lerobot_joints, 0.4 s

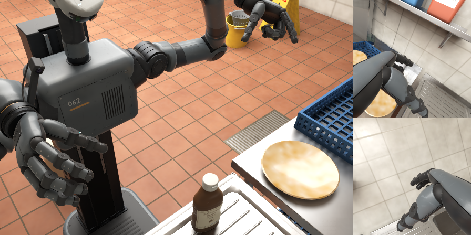R joints 42 64 18 129 -127 82 -89, 504 -180 462, 70 60 -39, 71 -60 37, 91, tips 17 -7 124, 28 99 125, 6 101 125, -17 100 121. L joints -4 75 66 136 88 -89 101, 411 360 452, 61 -61 -50, -70 -71 2, 71, tips 17 13 122, 29 -105 124, 6 -44 75, -13 -40 67. Torso joints 631. Camera 836 -280 840, -58 47 -67, 63 78 1
{"right_j1.pos": 41.9, "right_j2.pos": 64.3, "right_j3.pos": 17.9, "right_j4.pos": 129.1, "right_j5.pos": -127.1, "right_j6.pos": 81.7, "right_j7.pos": -88.9, "right_grip.pos": 95, "right_thumb_x.pos": 16.9, "right_thumb_y.pos": -7.3, "right_thumb_z.pos": 123.6, "right_index_x.pos": 28.4, "right_index_y.pos": 99.1, "right_index_z.pos": 124.8, "right_middle_x.pos": 5.6, "right_middle_y.pos": 100.9, "right_middle_z.pos": 124.6, "right_ring_x.pos": -17.4, "right_ring_y.pos": 100.4, "right_ring_z.pos": 121.2, "left_j1.pos": -4.1, "left_j2.pos": 75.1, "left_j3.pos": 66.3, "left_j4.pos": 135.6, "left_j5.pos": 87.7, "left_j6.pos": -88.8, "left_j7.pos": 101.5, "left_grip.pos": 74, "left_thumb_x.pos": 16.8, "left_thumb_y.pos": 13.0, "left_thumb_z.pos": 121.8, "left_index_x.pos": 29.0, "left_index_y.pos": -104.9, "left_index_z.pos": 123.5, "left_middle_x.pos": 5.6, "left_middle_y.pos": -44.0, "left_middle_z.pos": 75.4, "left_ring_x.pos": -13.1, "left_ring_y.pos": -40.2, "left_ring_z.pos": 66.9, "t1.pos": 631.2}

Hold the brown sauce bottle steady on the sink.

{"right_j1.pos": 36.8, "right_j2.pos": 62.0, "right_j3.pos": 16.3, "right_j4.pos": 134.7, "right_j5.pos": -126.3, "right_j6.pos": 82.6, "right_j7.pos": -87.2, "right_grip.pos": 79, "right_thumb_x.pos": 17.0, "right_thumb_y.pos": 0.5, "right_thumb_z.pos": 124.1, "right_index_x.pos": 28.0, "right_index_y.pos": 92.1, "right_index_z.pos": 124.8, "right_middle_x.pos": 5.6, "right_middle_y.pos": 94.0, "right_middle_z.pos": 124.6, "right_ring_x.pos": -17.0, "right_ring_y.pos": 91.9, "right_ring_z.pos": 121.1, "left_j1.pos": -4.1, "left_j2.pos": 66.0, "left_j3.pos": 57.0, "left_j4.pos": 137.7, "left_j5.pos": 87.6, "left_j6.pos": -75.7, "left_j7.pos": 85.2, "left_grip.pos": 74, "left_thumb_x.pos": 16.8, "left_thumb_y.pos": 12.6, "left_thumb_z.pos": 122.0, "left_index_x.pos": 29.1, "left_index_y.pos": -104.9, "left_index_z.pos": 123.5, "left_middle_x.pos": 5.6, "left_middle_y.pos": -43.9, "left_middle_z.pos": 75.2, "left_ring_x.pos": -12.9, "left_ring_y.pos": -39.6, "left_ring_z.pos": 66.9, "t1.pos": 630.6}
